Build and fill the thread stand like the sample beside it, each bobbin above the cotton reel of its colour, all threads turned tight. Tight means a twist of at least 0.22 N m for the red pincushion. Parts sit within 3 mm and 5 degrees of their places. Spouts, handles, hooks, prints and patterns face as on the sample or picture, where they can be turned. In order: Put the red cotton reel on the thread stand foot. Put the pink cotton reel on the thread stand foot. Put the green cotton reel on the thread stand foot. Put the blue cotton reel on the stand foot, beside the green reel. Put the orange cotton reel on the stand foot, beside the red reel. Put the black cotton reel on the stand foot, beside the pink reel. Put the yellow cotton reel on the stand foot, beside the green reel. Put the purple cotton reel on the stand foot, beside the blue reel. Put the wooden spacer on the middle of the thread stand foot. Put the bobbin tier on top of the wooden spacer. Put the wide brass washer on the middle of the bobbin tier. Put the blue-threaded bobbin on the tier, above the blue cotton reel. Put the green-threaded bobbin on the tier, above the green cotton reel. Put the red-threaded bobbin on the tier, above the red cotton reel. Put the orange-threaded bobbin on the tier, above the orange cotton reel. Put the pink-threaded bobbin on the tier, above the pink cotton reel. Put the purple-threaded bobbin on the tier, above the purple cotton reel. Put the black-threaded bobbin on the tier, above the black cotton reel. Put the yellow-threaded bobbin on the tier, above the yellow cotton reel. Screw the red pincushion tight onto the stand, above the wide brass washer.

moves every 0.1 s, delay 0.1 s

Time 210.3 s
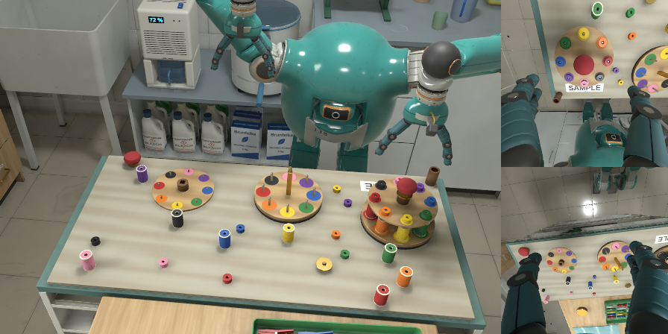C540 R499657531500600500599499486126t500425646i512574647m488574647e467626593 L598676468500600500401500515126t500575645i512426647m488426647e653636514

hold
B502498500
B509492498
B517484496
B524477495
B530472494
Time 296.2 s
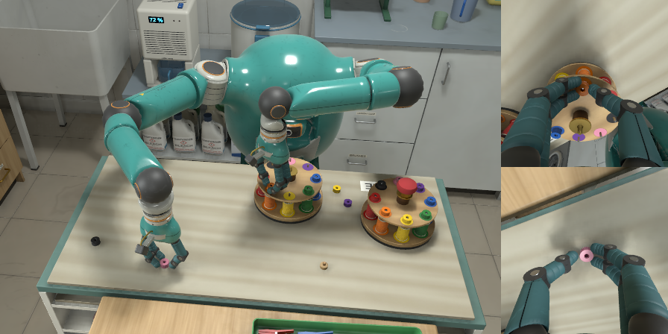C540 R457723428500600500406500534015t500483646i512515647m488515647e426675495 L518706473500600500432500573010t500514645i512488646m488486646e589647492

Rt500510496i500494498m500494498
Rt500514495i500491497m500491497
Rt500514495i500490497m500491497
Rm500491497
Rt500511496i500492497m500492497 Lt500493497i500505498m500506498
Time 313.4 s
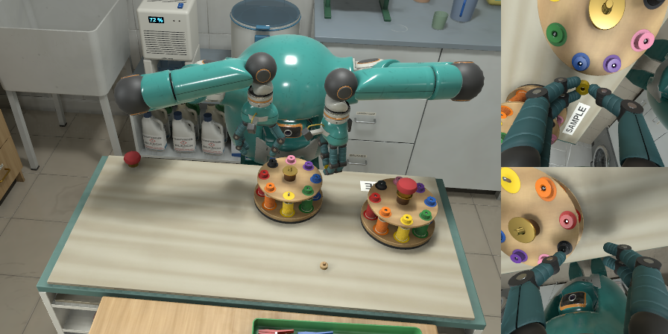C540 R504698500501600499401501516056t500463645i512536647m488536647e429658499 L551699485500600500469500595009t500514645i512486646m488488646e622647500

R449507511501482501500 L468496477e466499487
R449507511501482501500 L467501476t500492497i500506498e465502487
R450508511500482501500 L469504477e467504489
R450508510500482501500 L473504480e471503492
R450508511501482501500 L478504484m500508497
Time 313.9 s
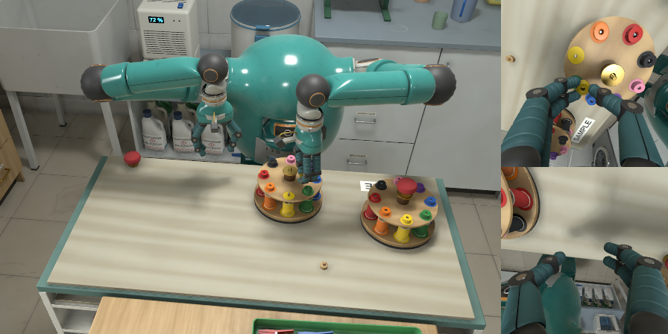C540 R477703505500600499402500483056t500463645i512536647m488536647e404662526 L535699472500600501469500595010t500514645i512486646m488488646e603648494

R449507511501482500500 L485503489t500495498i500503499m500505498
R449507511500482500500 L492503494
R449507511500482501500e495495575 L497504497
R450508511500482501500e502500565 L499506499
R450508510500482500500e506502557 L500506500
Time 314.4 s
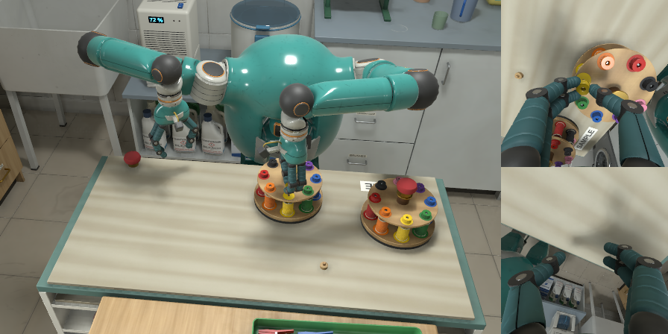C540 R449707511500600500413500451056t500463645i512536647m488536647e398660568 L529701467500600500469500595010t500514645i512486646m488488646e598649492

R450507511500482501500e508504548 L500504500
R456506510500484501500
R463506508500486501500
R474504505500490501500 L500500500
R485503503500494501500
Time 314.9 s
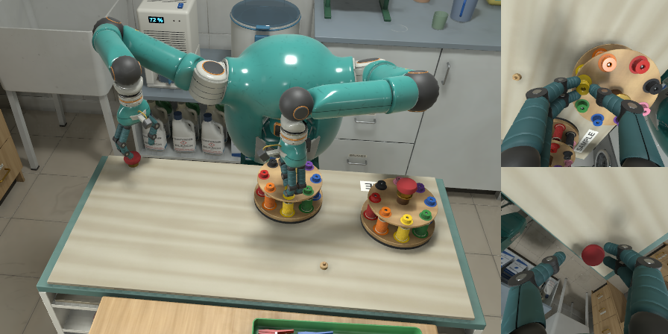C540 R425711516500600500430500429056t500463645i512536647m488536647e402662587 L529702467500600500469500595010t500514645i512486646m488488646e599649492

R493504501
R498506500
hold
hold
hold
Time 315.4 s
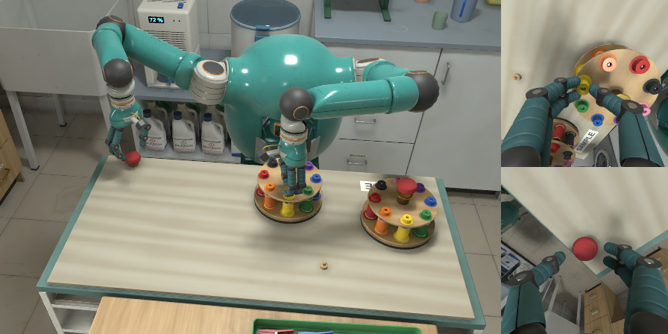C540 R422713516500600500433500426056t500463645i512536647m488536647e402662588 L529702467500600500469500595010t500514645i512486646m488488646e599649492

R499508501 L501502501
R498515502t500504500i500496500m500496500 L502504501
R498518502t500505500 L501505500
R499517500t500503500i500497500m500497500 L500505500
R500512500t500509500i500490500m500490500e499503499 L501505500
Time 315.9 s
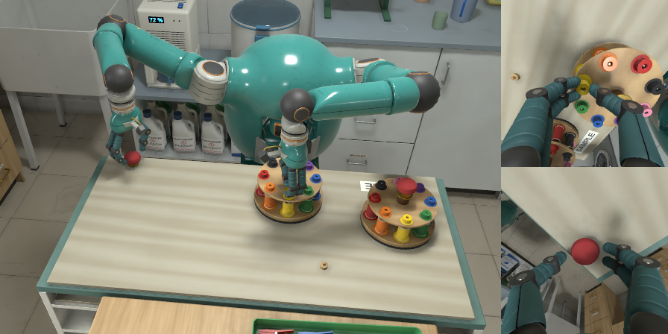C540 R422719517500600500432500426050t500466645i512533647m488533647e403662589 L529704468500600500469500595010t500514645i512486646m488488646e599650492

R501506500t500504499i500497499m500497499 L502505500
Rt500513497i500490498m500490498
Rt500504499i500497499m500497499 L501503500
Rt500512497i500490498m500490498
Rt500521494i500483496m500483496
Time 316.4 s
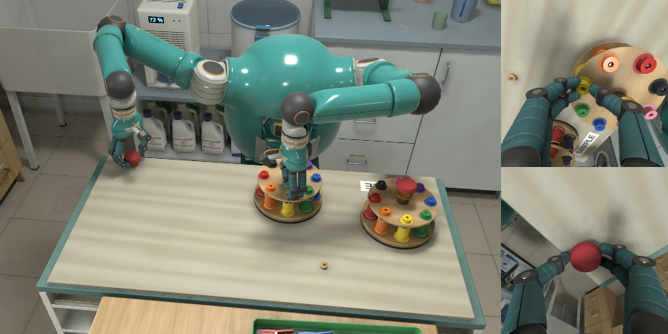C540 R422721517500600500432500426039t500472645i512528646m488528646e402663589 L530706468500600500469500595010t500514645i512486646m488488646e600651491

Rt500524492i500481495m500480495
Rt500524491i500481495
R500499500 Lt500496499i500503499m500505499
R503496499500498499500 L500499500t500499500i500501500m500502500
R509493497500497499500 Lt500501500i500499500m500499500
R519489494500493500500 Lt500502500i500498500m500498500
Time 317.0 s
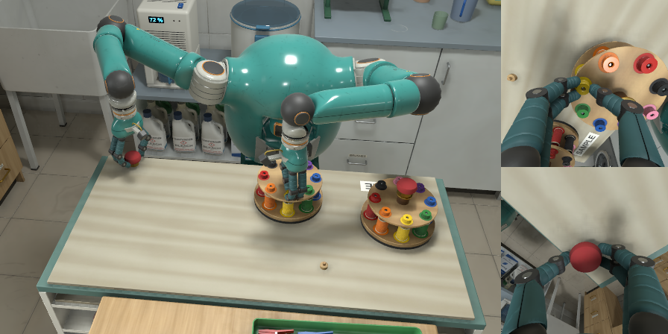C540 R423720516500600500434500425037t500473645i512527646m488527646e402663588 L530706468500600500469500595012t500515645i512486646m488487647e600651491

R530486490500489500500 L500499499t500503500i500496500m500496500
R540486487500486500500 Lt500504500i500495500m500495500
R546486485500484500500 L500498500t500505500i500495500m500493500
R549486484500483500500 L500494500t500504500i500496500
R549487484500482499500 L500490500t500504500i500497500m500496500
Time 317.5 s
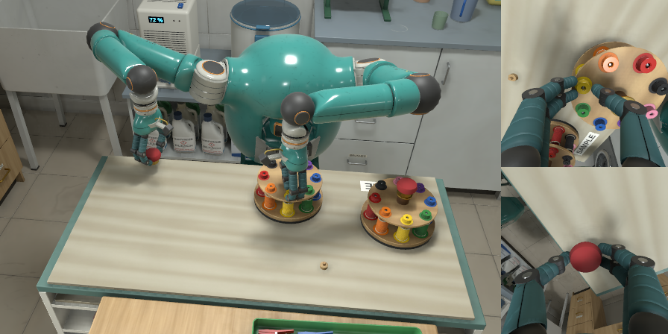C540 R443713510500600500454500411037t500473645i512527646m488527646e397661566 L530705468500600500469500595023t500521645i512480646m488481646e600650492

R549487485501482499500 L501490497t500511500i500489500m500489500
R550487484500482500500 L502492492t500517500i500483500m500483500
R550487484500482500500 L504494482
R549487484500483499500e525497433 L507497471i500491500
R550486484500483499500 L510504461
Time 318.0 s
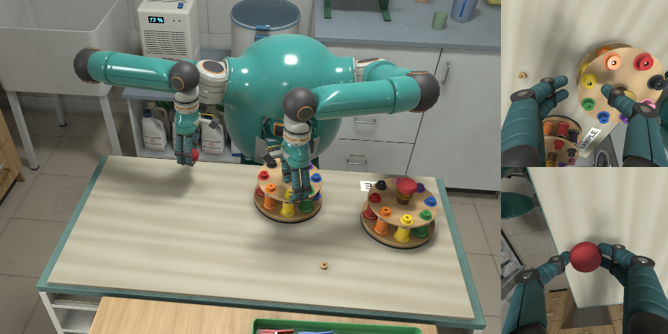C540 R470706502500600500486500401037t500473645i512527646m488527646e404661527 L531700462500600500469500595056t500537645i512464646m488464647e598651491

R550486484500482500500 L511510456
R549487484500482499500 L510515458
R549487485500482499500e544494455 L508518465
R549487485500482500500e546492461 L506514477
R550487485500482500500e549492466 L504509487
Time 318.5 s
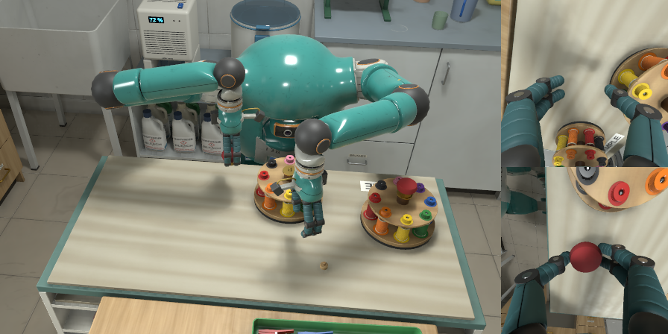C540 R497698494500600500520500402037t500473645i512527646m488527646e428658499 L537707441500600501469499595059t500539645i512462646m488462646e593658488

R549487485500483499500e550495471
R548487485500483499500e547489480 L500501499
R544488486499484499500e543484488
R538490489499486500500e537487492
R527493492500490500500e527492495
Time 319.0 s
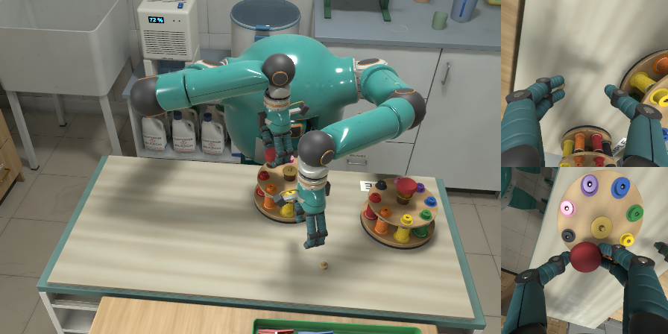C540 R523691486500600500550500413037t500473645i512527646m488527646e453652489 L537708439500600500469500595059t500539645i512462646m488462646e593659488

R516497495500494499500e515494499
R507501497e504496501
R502505499e500496502
R500505500
R499504500
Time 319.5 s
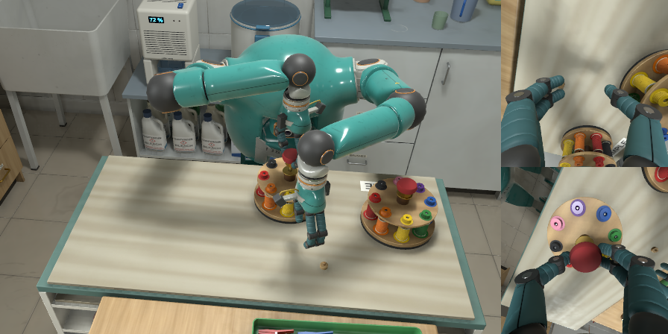C540 R529691484500600500557500418037t500473645i512527646m488527646e457650489 L537708439500600500469500595059t500539645i512462646m488462646e593659488

hold
R500501500
hold
hold
R500502501
R500505501
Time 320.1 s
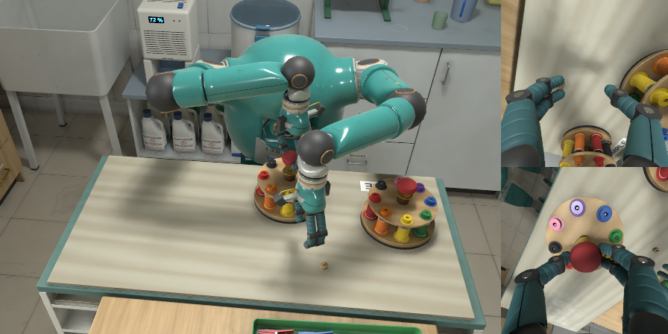C540 R529692484500600500556500417037t500473645i512527646m488527646e456650489 L537708439500600500469500595059t500539645i512462646m488462646e593659488

R500506500
R500505500
R500505500
R500504500500501501500
R501502500500508500500
